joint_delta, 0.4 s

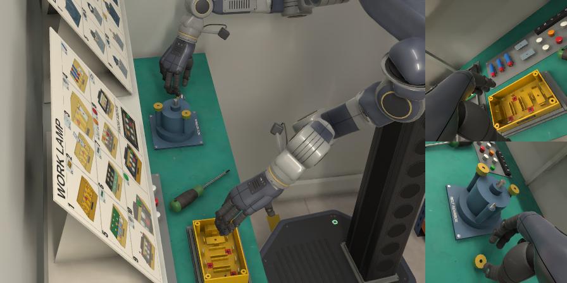R joints 90 49 -86 95 74 -69 -44, 434 -327 842, 0 1 -100, 74 67 0, 31, tips 15 24 125, 24 70 125, 6 69 125, -10 41 66, -21 39 59. L joints -49 39 76 125 -18 -100 -44, 426 247 939, 0 0 -100, -100 0 0, 96, tips 15 12 123, 21 -106 124, 4 -106 125, -13 -107 122, -28 -104 102. Torso joints 581. Base. Camera 794 1168 2146, -21 -68 -70, -96 27 3

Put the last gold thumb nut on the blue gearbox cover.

R497496497485505501471500t499500499i500500500m500500499r500500499l500500500 B500500500
